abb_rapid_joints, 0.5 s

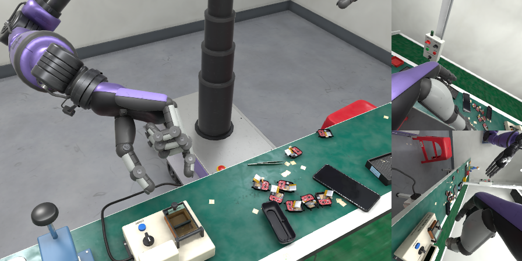R joints -3 50 12 110 90 -55 -107, 727 -559 156, 81 -1 -59, 1 100 0, 44, tips 27 33 218, 27 131 219, 11 76 130, -17 70 116, -37 68 105. L joints 48 36 -42 140 33 -92 124, 663 94 366, 29 -77 -56, -83 -49 25, 168, tips 26 18 216, 37 -182 218, 7 -183 219, -22 -184 213, -49 -181 180. Torso joints 473. Camera 1243 -757 767, -67 35 -66, 47 89 0
T_ROB_R: MoveAbsJ [-2.7,50.5,12.4,110.5,90.2,-55.4,-106.7], vmax, fine, tool0;
T_ROB_R: g_MoveTo 44.1;
T_ROB_R: Set_thumb [26.7,33.0,217.6];
T_ROB_R: Set_index [26.7,130.5,219.3];
T_ROB_R: Set_middle [11.2,76.1,130.2];
T_ROB_R: Set_ring [-17.1,70.3,115.7];
T_ROB_R: Set_little [-37.4,68.1,104.7];
T_ROB_L: MoveAbsJ [47.9,36.0,-41.6,139.8,32.9,-92.4,123.9], vmax, fine, tool0;
T_ROB_L: g_MoveTo 168.0;
T_ROB_L: Set_thumb [26.3,18.5,216.2];
T_ROB_L: Set_index [36.9,-182.3,218.3];
T_ROB_L: Set_middle [7.0,-182.9,219.3];
T_ROB_L: Set_ring [-21.9,-184.0,212.7];
T_ROB_L: Set_little [-49.1,-180.8,180.0];
Set_torso [472.6];

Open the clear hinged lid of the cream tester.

T_ROB_R: MoveAbsJ [-3.2,48.9,11.3,108.8,90.3,-54.6,-110.4], vmax, fine, tool0;
T_ROB_R: g_MoveTo 44.0;
T_ROB_R: Set_thumb [26.7,32.9,217.6];
T_ROB_R: Set_index [26.7,130.7,219.3];
T_ROB_R: Set_middle [11.2,76.1,130.3];
T_ROB_R: Set_ring [-17.2,70.9,115.6];
T_ROB_R: Set_little [-37.1,68.1,104.8];
T_ROB_L: MoveAbsJ [47.9,36.1,-41.5,139.8,33.0,-92.3,123.9], vmax, fine, tool0;
